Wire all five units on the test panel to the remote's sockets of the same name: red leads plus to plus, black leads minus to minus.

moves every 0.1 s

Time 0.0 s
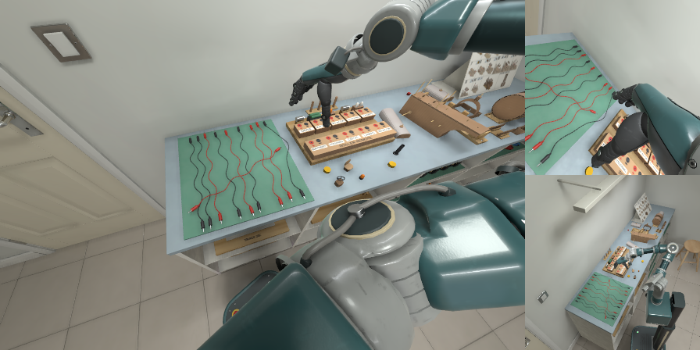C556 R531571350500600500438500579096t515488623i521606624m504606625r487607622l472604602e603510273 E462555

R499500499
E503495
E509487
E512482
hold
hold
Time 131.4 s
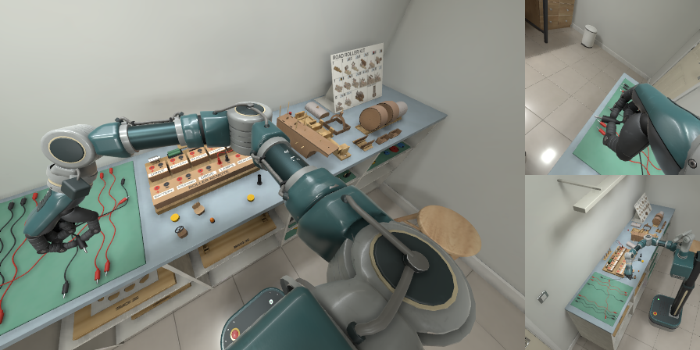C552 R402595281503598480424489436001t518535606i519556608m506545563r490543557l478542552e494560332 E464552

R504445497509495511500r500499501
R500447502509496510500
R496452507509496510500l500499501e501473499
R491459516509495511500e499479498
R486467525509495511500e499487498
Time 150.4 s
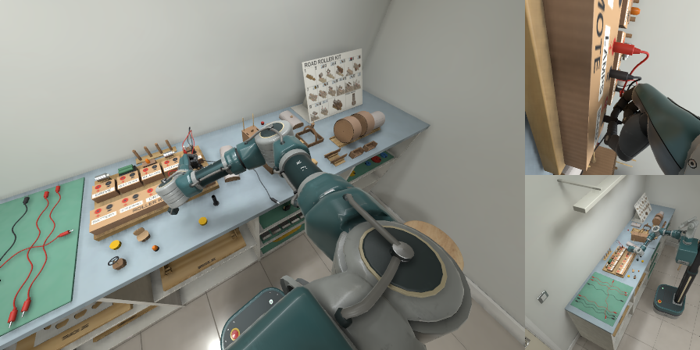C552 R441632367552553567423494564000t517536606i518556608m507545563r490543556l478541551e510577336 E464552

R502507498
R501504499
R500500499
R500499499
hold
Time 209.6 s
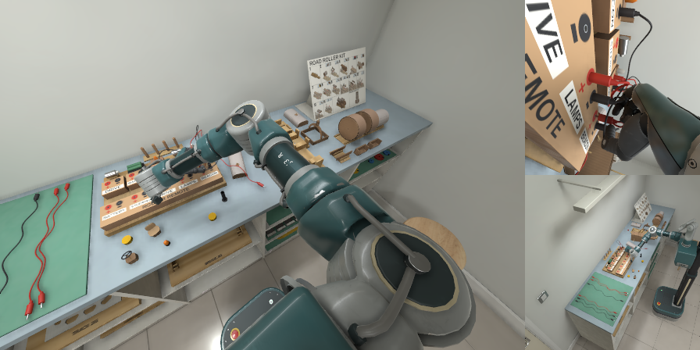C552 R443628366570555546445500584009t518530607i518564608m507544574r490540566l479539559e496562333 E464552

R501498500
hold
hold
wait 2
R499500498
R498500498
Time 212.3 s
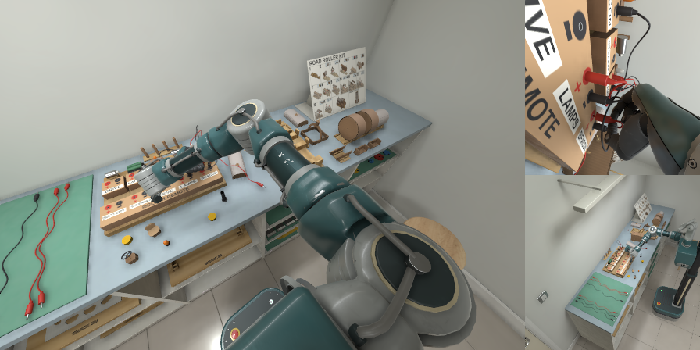C552 R443628367570555546445500584000t517538605i520547607m507544568r490540560l479540554e496562333 E464552

Rt504522485i505481483m500500497l500500498
Rt504523484i505480482m500500497r500501498l500501498
Rm500500497r500501498
Rl500501499
Ri505480481m500501498r499501499l500501499
hold
Rt503517489i503486487m500500502r500500501l500500501
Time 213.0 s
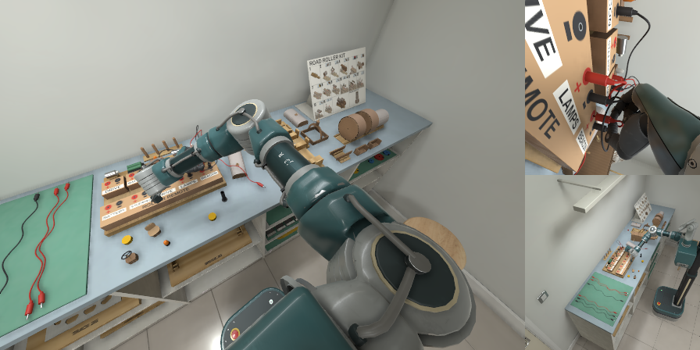C552 R443628367570555546445500584000t517539606i520548607m507545563r490542557l478541551e496562333 E464552

R500499498t502505496i500501496m500498504l501498505
R500498498t501493500i498514500m499499511r500499505
Rt501491501i498515501r500499505l500499506
Rt500491502
Rt500495501m500500503r500500502l500499502
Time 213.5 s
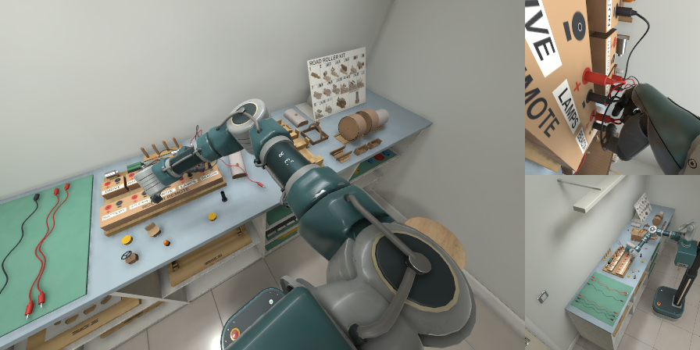C552 R443627366570555546445500584007t517531606i518562607m506544573r490540562l478539558e496562333 E464552

Rt500499500r500500502l501500501
Rr500500502l501500501
Rr500500502
R499500498r500500502
R497501495500501500500
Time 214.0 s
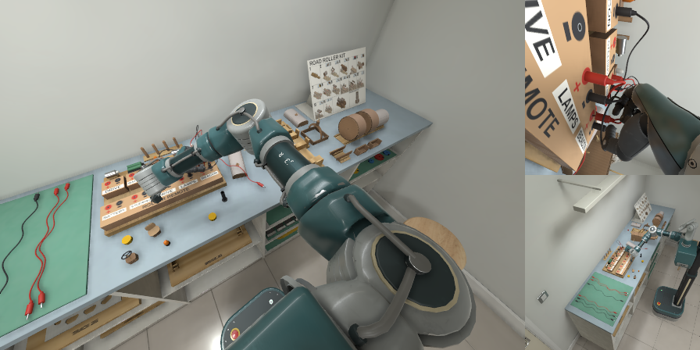C552 R443627366570555546445500584008t517530606i518564608m506543575r490540565l479539560e496562333 E464552

R496502493
R498501494500501499500m500500499
hold
R500499499
hold
Rt500503500i500497500
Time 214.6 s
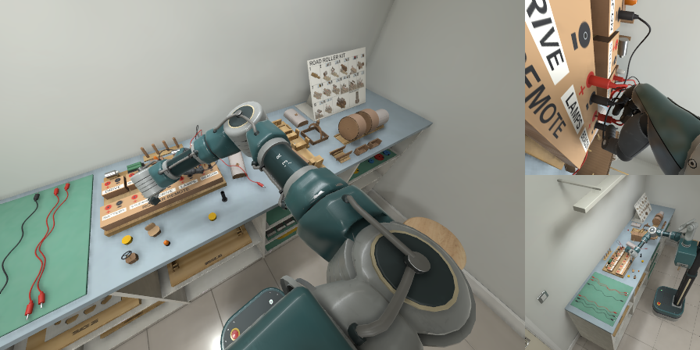C552 R442628365571554545447500585008t517530606i518564608m506543574r490540566l479539560e494563332 E464552

Rt500505500i500495500
hold
Ri500495500
Ri500495500
Ri500495500
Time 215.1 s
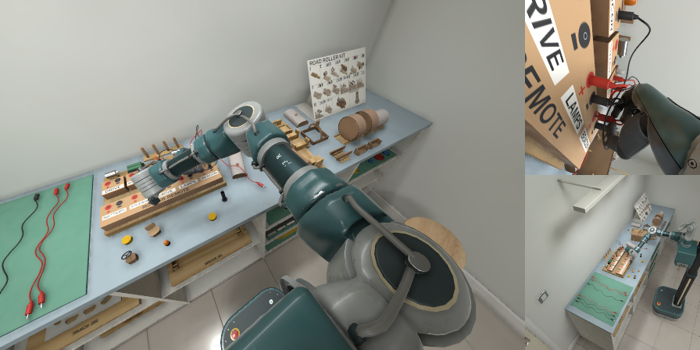C552 R442628365571555545447500585001t517535606i518557608m506543574r490540566l479539560e494563332 E464552

Rt501502499i501496498
Rt502508495i502492494m500500497r500500497l500500498
Rt502513493i503489492
Rm500500497r500500497l501500497
Rt502514492i503487493m500500497r500500497
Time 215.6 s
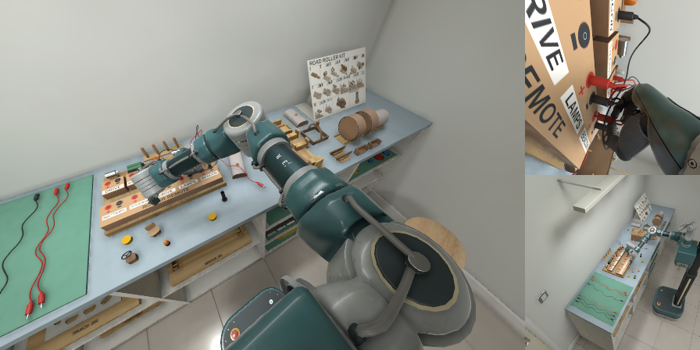C552 R442628365571555545447500585000t518535606i519555607m506543571r490540563l479539557e494563332 E464552

Rt501512494i502489495m500500497r500500497l501501497
Rt501511495i502490495m500500497r500500497
Rt501512493i502489493m500500497r500500497l500500498
Rt502515491i502487491m500500497l500500498
Rt503517489i503484489m500500497r500501498l500500498
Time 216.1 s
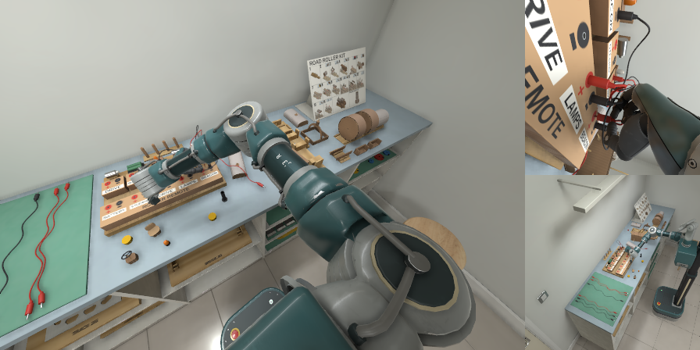C552 R442628365571555545447500585000t517536606i519555608m506544566r491540559l479540553e494563332 E464552

Rt503519488i503483488l500501498
Rt503517490i503485490m500501498r499501498
Rt503519488i504483488r499501499
Rt504521486i504481486m500501499l500501499
Rt504523484i505479484r500502499
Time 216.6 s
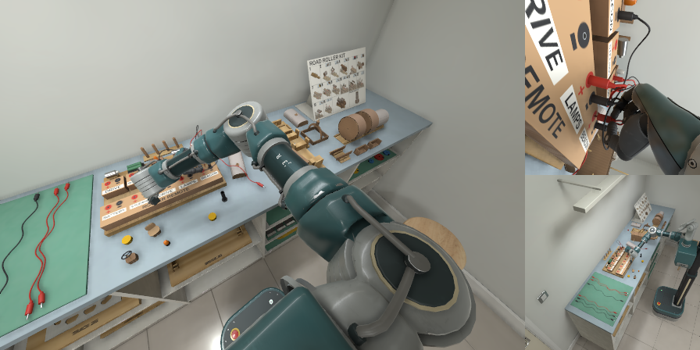C552 R442628365571555545447500585000t517536606i519555608m506545563r490542557l479541551e494563332 E464552

hold
R501502498
R499504496t505520487i505481487
R499505495i504482487
R500506495t505520486i504481486
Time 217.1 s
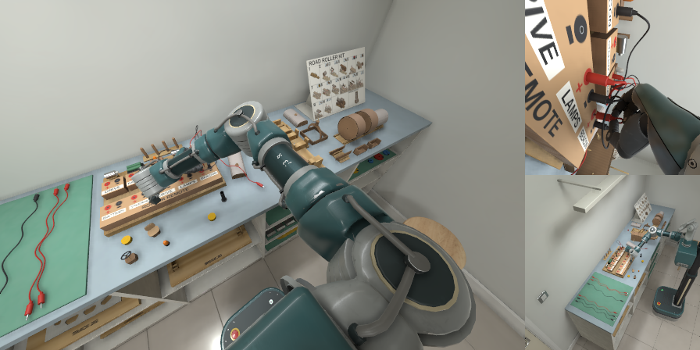C552 R442628366571555545447499585000t516541605i519550606m506545563r490543556l478542551e494563332 E464552

R500508495t505521485i505480485
R499509495
R499510495
R499511495i505480484
R499512495
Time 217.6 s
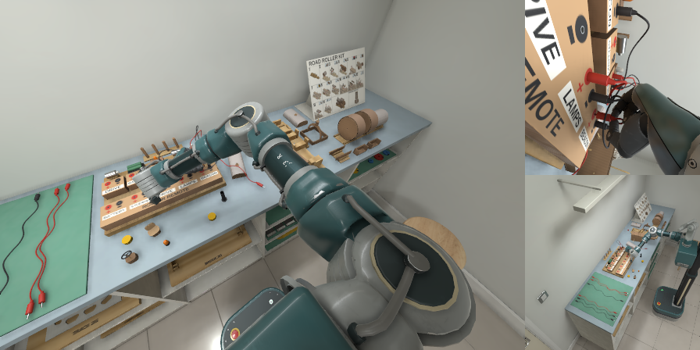C552 R442628366571555545447499585000t516542605i519551607m506545563r490543556l478542551e494563333 E464552

R499513496
R499514495
Rt507521484i505479483
R496503494t507522483i505479481
R496501494
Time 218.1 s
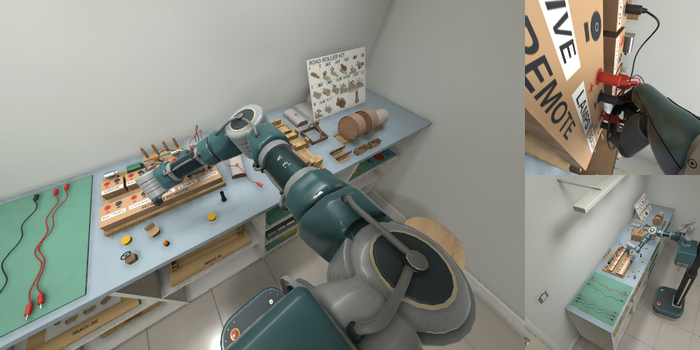C552 R443631365571555544447500585000t514542606i519550608m506545562r490543556l478542551e494565332 E464552

R496497494t507523482i505478480
R495495494
hold
hold
R497496496
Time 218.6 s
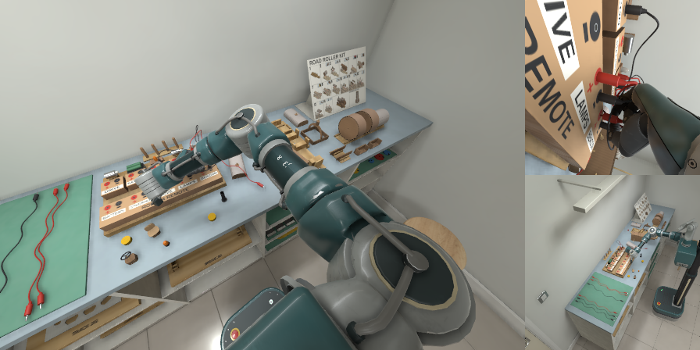C552 R443630365571554544447501585000t514543607i520549608m506545563r490543556l478542551e495564331 E464552

R498496498t507517488i504485486m500500502r500499502l500500501
Rt505502496i500500495m500499507r500497504l501499503
Rt503488500i498514500m500499506r500499506l501498507
Rt503486501i498515500m500499509r500499507l500498504
Rt504487501i498512501m500500508l500499502
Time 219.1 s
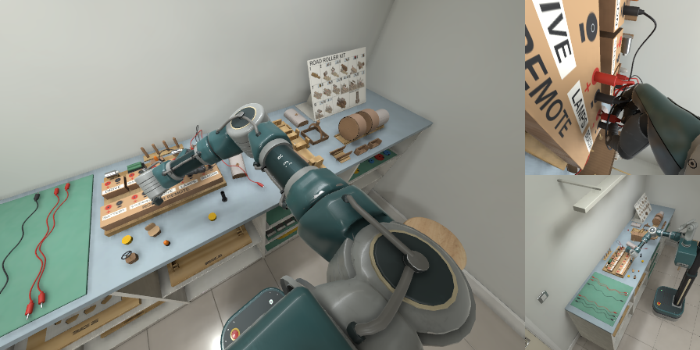C552 R443630365571554545447500585003t515534606i518560607m507543569r490541562l479539556e495564332 E464552

R499500499t503493500m499501507r500499503l500500502
Rt502498500i500501500m499501505r500500502
Rm500500502
Rm500500499l500500502
R501499499t500503499i501497499m500500497r500500499l501500500
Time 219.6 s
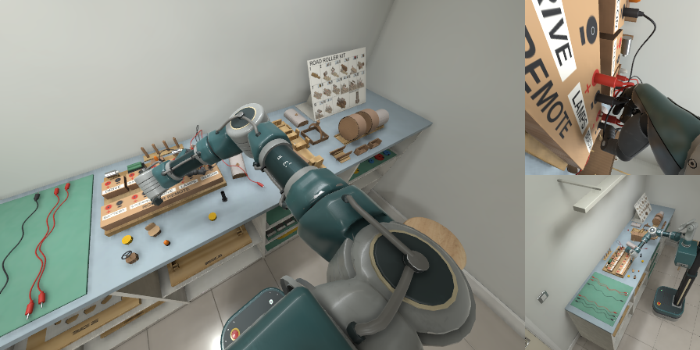C552 R443630365571555545447500585011t518528606i518565608m506543576r490540566l478539559e495564332 E464552

Rm500500497r500500497l501500498
R501500499m500500497
Rm500500497r500500497l500500498
Rm500500497r500500497l500500498
R500499499m500500497r500501498
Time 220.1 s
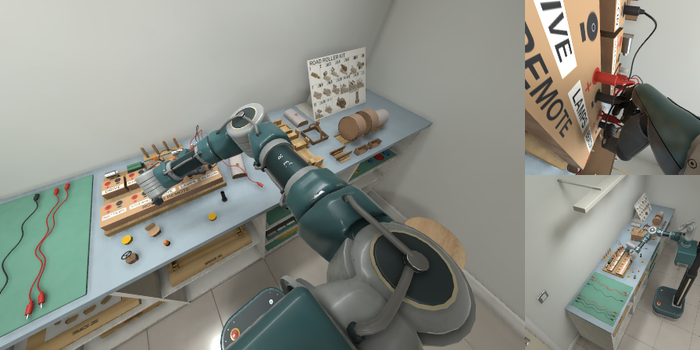C552 R443630366571554545447500585007t518531605i519563607m506544570r490540562l479540556e496564332 E464552

Ri499500501
R498499498m501500500r500500501l500500501
R495499496t500500501m500500502
R495499496r500500502l500500502
Ri500499500m500500502
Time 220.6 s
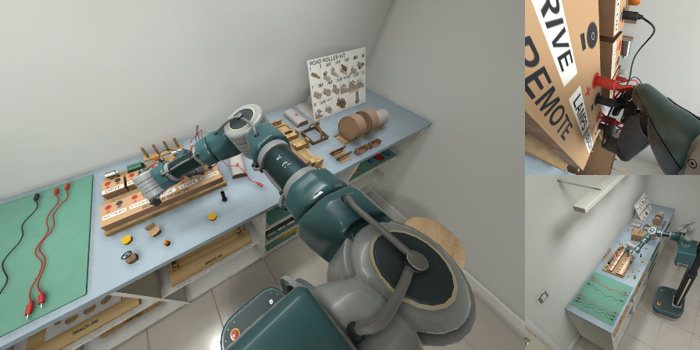C552 R442630365571554545447500585007t518531606i518563608m506543571r490541563l479539557e494564332 E464552

hold
R500500499r500500501
Rm500500501
R499499498l500500501
R498499497
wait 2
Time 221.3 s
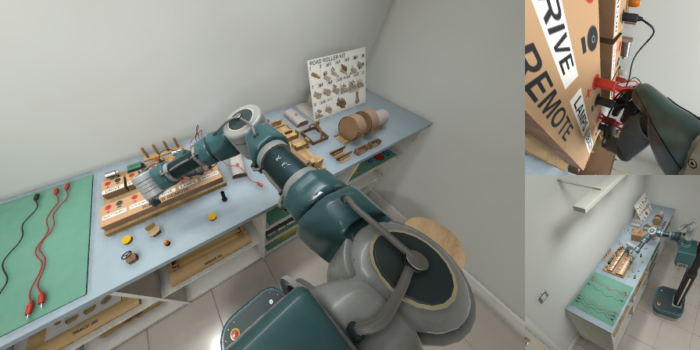C552 R441630364571554545447500585006t518531606i518562608m507543572r490541564l478539558e494564331 E464552

hold
hold
Rm500500501
R499499498
R498499498
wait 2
R500500498
hold
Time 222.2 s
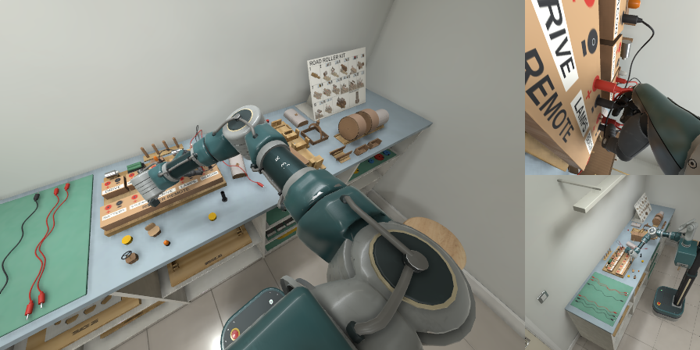C552 R441630364571555545447500585006t518531606i518562608m507543573r490541564l478539558e493564331 E464552

Re498497499
R502500499
hold
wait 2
Rt500501500i500499500r500500501
Rt500503499i501497499m500500499
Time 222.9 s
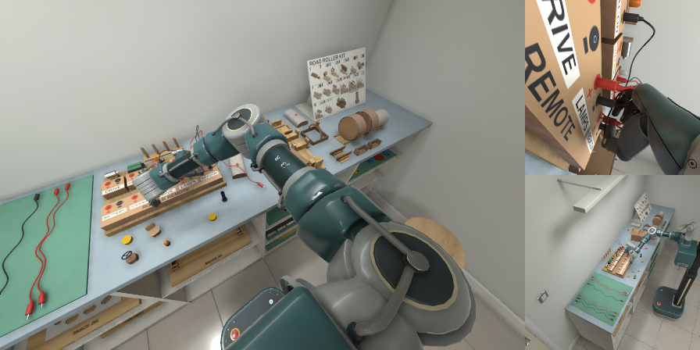C552 R442630364571555545447500585006t518531606i518562608m507543573r490541564l478539558e493564331 E464552

Rt500506498i501494498m500500497r500500498l501500498
Rt500508497i501493497m500500497
Ri501494497m500500497r500500497l501501497
Rt501506497m500500497r499500497
Rt501506497m500500497l500500498
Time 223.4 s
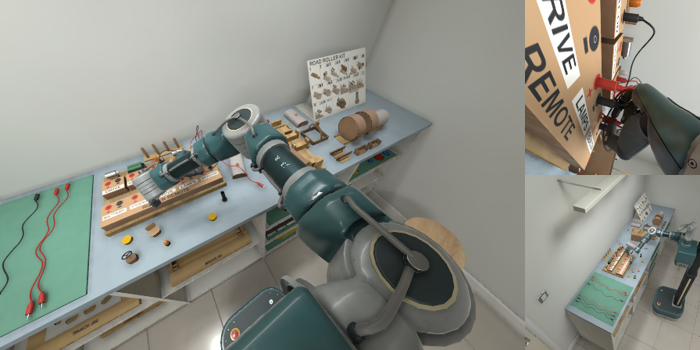C552 R442630364571555545447500585000t518535606i519558607m507543568r490541561l479540555e493564331 E464552

Rt501507497i501494498m500500497r500500497l500500498
Rm500500497l500500498
hold
Ri501493497m500501498r500501498l500501498
Rt501508496i501492496
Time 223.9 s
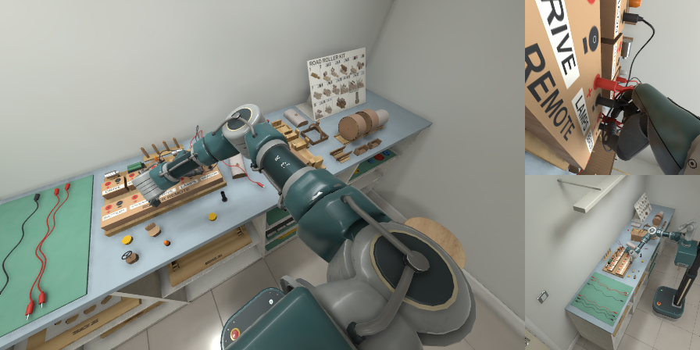C552 R441630364571555545447500585001t518535606i518558608m507544564r490541558l478541552e493564331 E464552

Rt502515491i503486492r499501499
R501501498t503523485i505480486r499501500
R502502498t503524484i505479485r500501499
R502503498r500501499
R502504498i505478485m500501499
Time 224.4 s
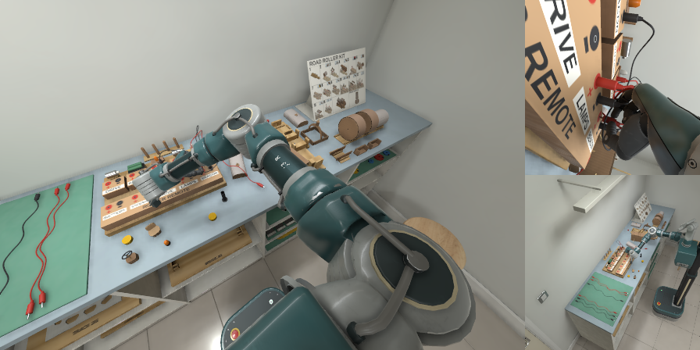C552 R442630364571554545447500585000t518536607i518558607m507544564r490543556l478541551e494564331 E464552

R502506498t503524483
R502506497
R501507497
R501507497
R500508498
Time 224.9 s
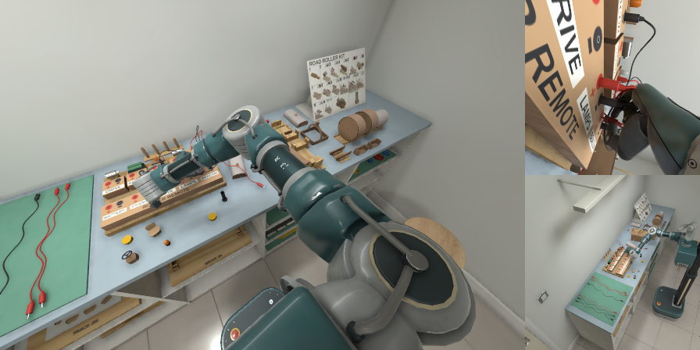C552 R442631364571554545447499585000t516536607i518558608m507545563r490543556l478541551e493565331 E464552

R501508499
R502508499
R503508499
R503508498t506523484i505477483
hold
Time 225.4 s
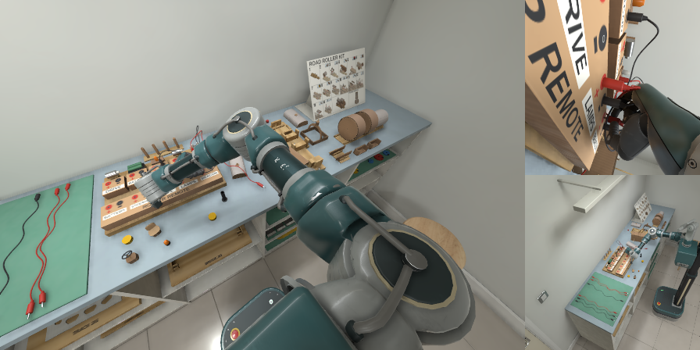C552 R442632365571555545447499585000t514538605i518558609m507545563r490543556l478541551e493566331 E464552

R501507497
R500505498
R499501498
R500500498
R500500498
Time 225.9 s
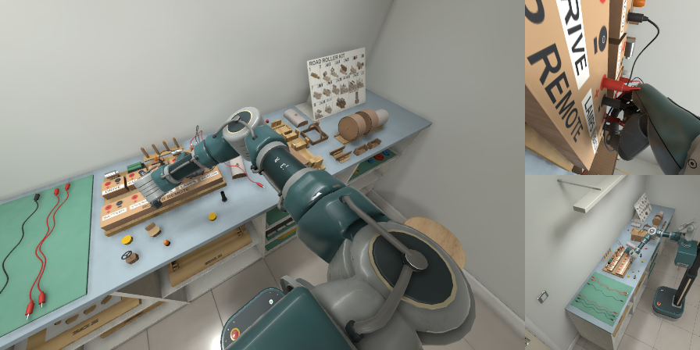C552 R442632364571555545447500585000t514538605i519558609m507545563r490543556l478541551e493565331 E464552

hold
hold
hold
hold
R499499499t506521487i504479484m500500501
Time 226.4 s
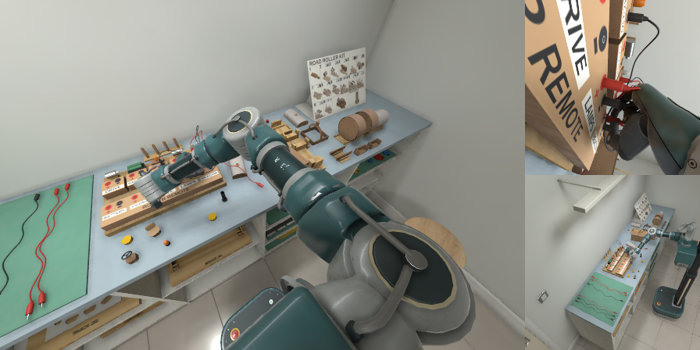C552 R442632364571554545447500585000t514538605i519558609m507545563r490543556l478541551e493565331 E464552

Rt505510494i502489492m500499505r500500503l501499503
Rt504498501i500501498m500499506r500499504l501498507
Rt503493501i499506499m500498508r500498508
Rt502492501i499507499m500499506
Rt501493501m499500505r500499504l500500502
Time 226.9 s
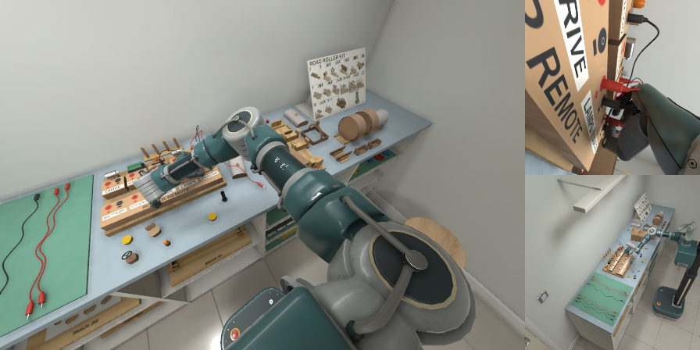C552 R442632364571555545447500585008t518530606i518564607m507543573r490540565l479539558e493565331 E464552

Rt500498500i500501500r500500502
Rr500500501l500500501
R500498499t500502499
R500496499t500505498i500496498m500500498r500500498l500500498
R500493499t500501500i500499500m501500500r500500501l501500500
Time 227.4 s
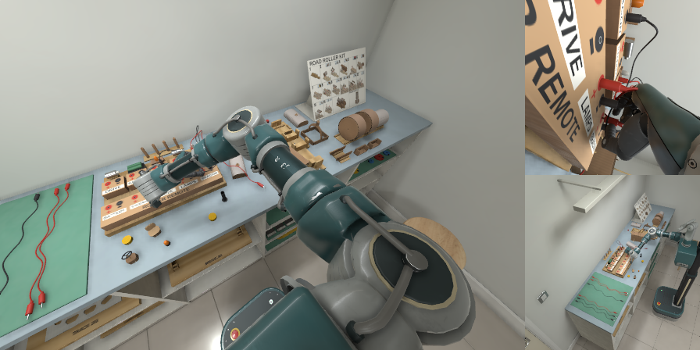C552 R442631364571554545447500585006t518532605i518563607m506543573r490540565l478539558e494565331 E464552

R500491499t500499501m500500501r500500501l500500501
R499491499i500501501l500500501
R499494499
hold
hold
Rt500503500i500497500
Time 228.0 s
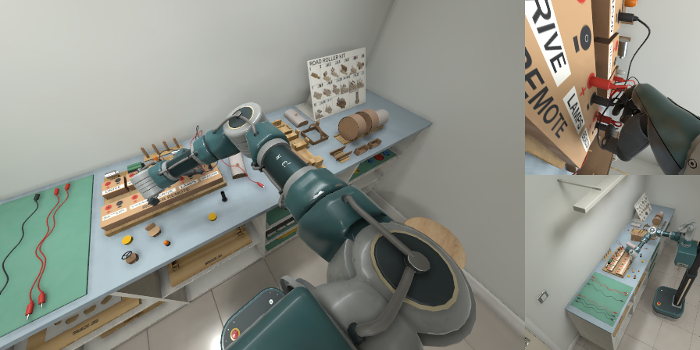C552 R441628364571555545447500585008t518530607i518564608m506543574r490540566l478539560e494563331 E464552

Rt500505500i500495500
hold
Ri501495500
Ri501495500
Rt500502500i501495500
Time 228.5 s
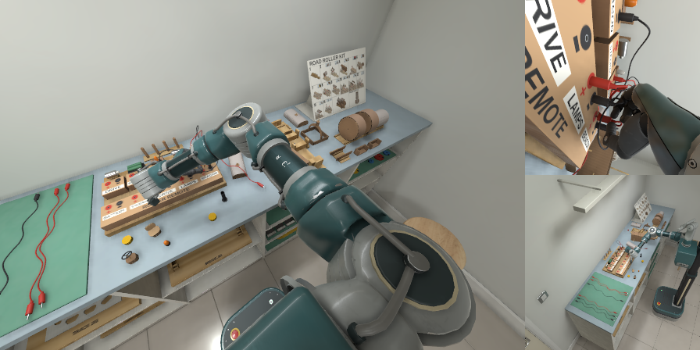C552 R441628364571554545447500585000t518535607i519557608m506543574r490540566l478539560e494563331 E464552

Rt500498500i500499500
Rt501506496i501493496m500500499r500500498l501500499
Rt502514490i503486490m500500497r500500497l501500497
Rt503521486i504481486r500500497
Rm500500497r500500497l501500497
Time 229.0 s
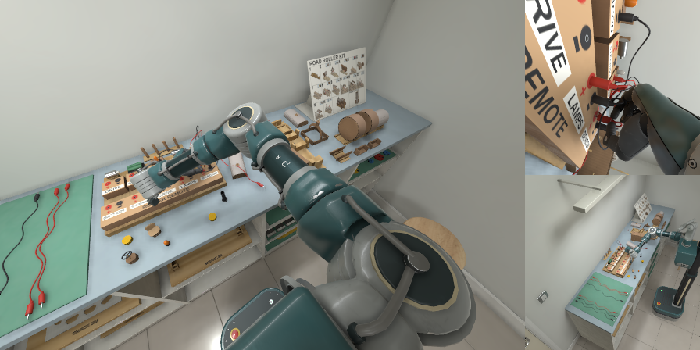C552 R441628364571555545447500585000t518535606i519556608m506543572r490540563l479539557e494563331 E464552

Rt503522486i505479485m500500497r500500497
Rm500500497r500500497l500500498
Rm500500497r500500497l500500498
hold
Rm500500497r500501497l500501498
R501501499
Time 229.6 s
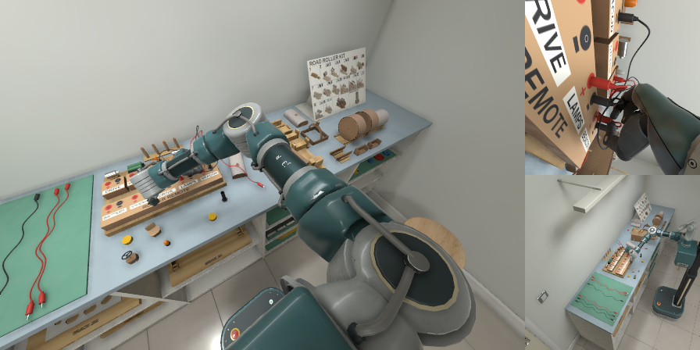C552 R441628364571555545447500585000t518535607i519555609m506543566r490541558l479540553e494563331 E464552

R501502499m500500497l500501498
R500503498t503523484i505479483m500501498r500501499l500501499
Rt503524483i505478482m500501498l500501499
R500504498m500501499r499501499l500501499
R501505498r499501499
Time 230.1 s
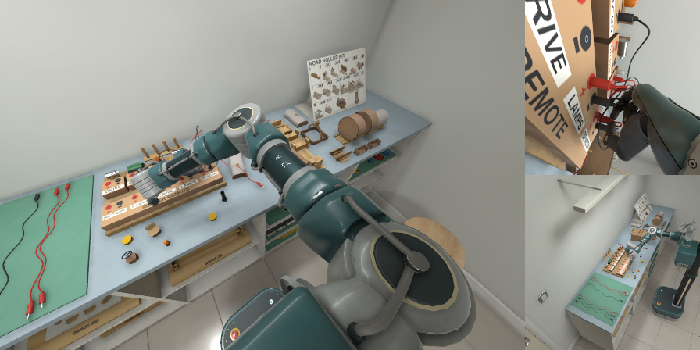C552 R441628365571555545447500585000t517535607i519556609m506545563r490542556l478542551e494564332 E464552

R501506498
R501506499
R502507498
hold
hold
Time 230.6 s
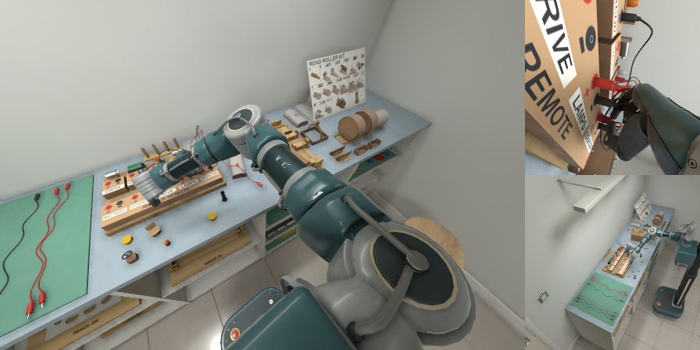C552 R441630365571555545447500585000t517535607i519556609m506545563r490542556l478542551e494564332 E464552

R501504498
hold
hold
R501502498
R501501499
R501500499
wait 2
R501501498t502513493i503487492
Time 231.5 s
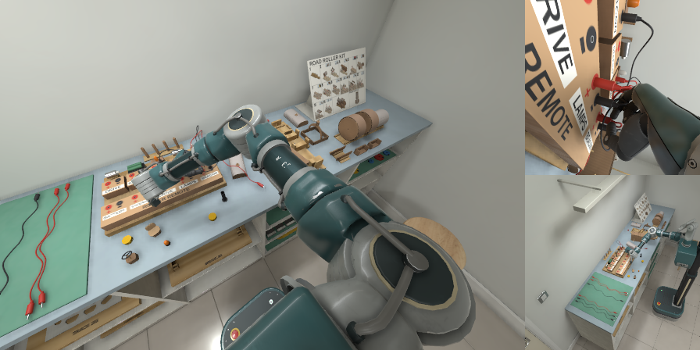C552 R442630364571555545447500585000t517535607i519556609m506545563r490542556l478542551e494564331 E464552

Rt499500500i500499500
Rt500499500i500501500
R500499498t500498500i500502500
R499491498t501497500i500503500
R498482498t501496500i500503500e499487501
R498474497t500492501i499509499m500499504r500500503l500499503
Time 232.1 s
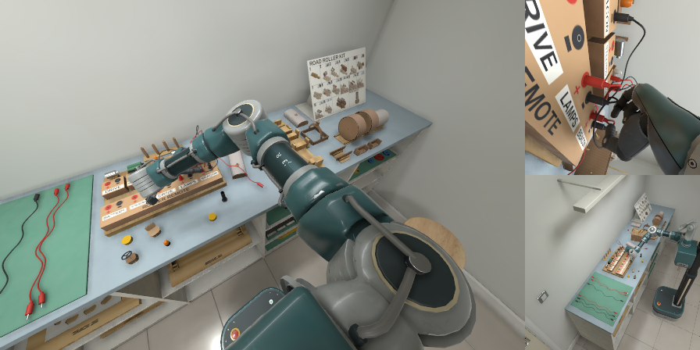C552 R441625364571555545446500584006t518531607i518559609m506545563r490542556l478542551e494562332 E464552

R498470496499499500500t500495500m500498507r500499504
R502468498494494500500t500498499m500499507r501497504l501498506
R508468500490489499500t500501499m500500506r500499505
R512470502489487498500m500501504l500500503
R512474502488486499500r500501503l500500502
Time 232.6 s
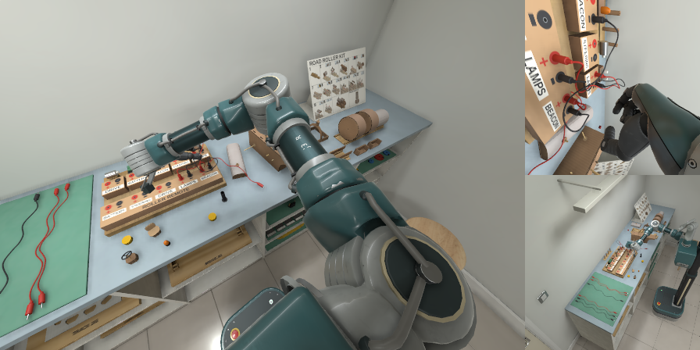C552 R444609364564560548434513574012t518528607i517567608m506544573r490541563l478540557e504550337 E464552

R511476501488486499500m500500502r500500502e536480509
R512477501488486499500m500500501r500500502e533480506
R514480502488486498500i500499500l501500501e536485505
R516482503488486498500r500500501
R517485504488486499500
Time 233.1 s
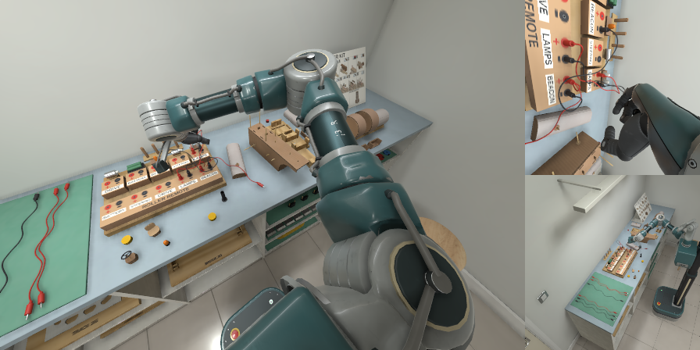C552 R451598366553570549417529549012t518528607i518566608m506544574r490541566l479539559e524541340 E464552

R518487504488486499500
R520489504488487499500
R521490505488487499500
R522493506488486499500
R522495506488486498500
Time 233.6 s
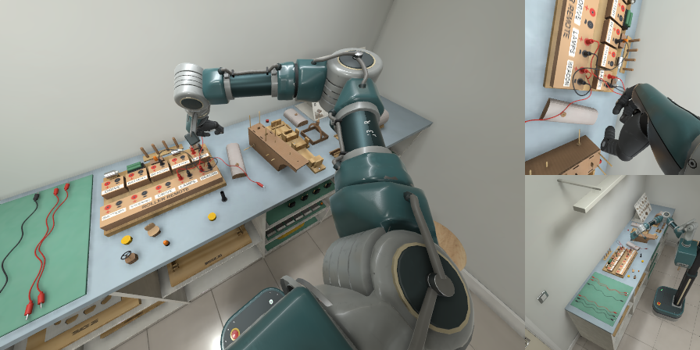C552 R462594369542579544409538518012t518528607i518566608m506544574r490541566l479539559e543540340 E464552

R524496506488486498500
R524497506488486499500
R525499506488486499500
R525499507488486498500e517502496
R525499507488486498500
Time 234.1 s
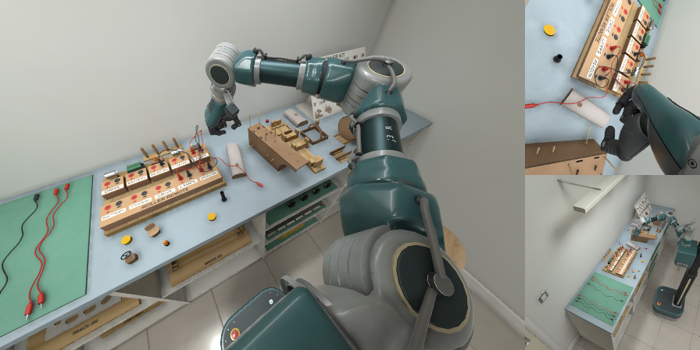C552 R474593373533587536410541485012t518528607i518566608m506544574r490541566l479539559e555542337 E464552

R524498507488486499500
R525499507487486499500
R525499507488486498500
R525499506488486498500
R524499506488486498500
